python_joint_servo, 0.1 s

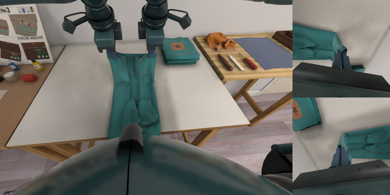R joints 113 24 -102 96 95 -80 -19, 508 -66 961, 29 0 -96, -96 1 -29, 4. L joints 114 25 -103 97 94 -78 -20, 512 73 962, 32 0 -95, 95 -1 32, 4. Torso joints 289. Base. Head -6 52. Camera 105 -8 1210, 62 -6 -78, -10 -100 0
right.servo_j([1.978, 0.420, -1.785, 1.669, 1.654, -1.393, -0.332])
right.gripper.move(0.004)
left.servo_j([1.992, 0.441, -1.804, 1.686, 1.639, -1.370, -0.352])
left.gripper.move(0.004)
torso.move(0.289)
base.move(0.000, 0.000, 0.000)
head.move(-0.098, 0.901)

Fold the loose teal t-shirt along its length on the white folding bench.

right.servo_j([1.978, 0.421, -1.785, 1.670, 1.654, -1.392, -0.332])
right.gripper.move(0.006)
left.servo_j([1.993, 0.440, -1.804, 1.685, 1.639, -1.369, -0.352])
left.gripper.move(0.006)
base.move(-0.055, 0.002, 0.000)
